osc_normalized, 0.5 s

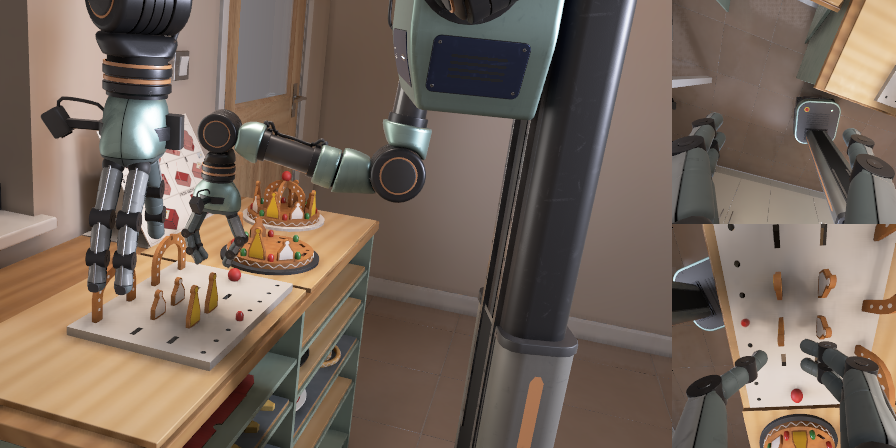R 406 -217 131, 0 0 -100, 96 -28 0, 35, tips 0 -27 145, 12 26 147, -12 26 146. L 387 346 343, 0 0 -100, 0 -100 0, 126, tips 0 75 145, 12 -74 147, -12 -74 147. Base. Camera 207 964 573, -2 -96 -29, -99 -1 10

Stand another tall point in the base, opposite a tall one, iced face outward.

[0.000, 0.041, -0.035, -0.001, 0.002, -0.007, 0.44, 0.000, 0.000, 0.000, 0.000, 0.000, 0.000, 0.000, 0.000, 0.000, 0.000, -0.002, 0.001, 0.000, 0.000, 0.000, -1.00, 0.000, 0.000, 0.000, 0.000, 0.000, 0.000, 0.000, 0.000, 0.000, 0.000, 0.000, 0.000]
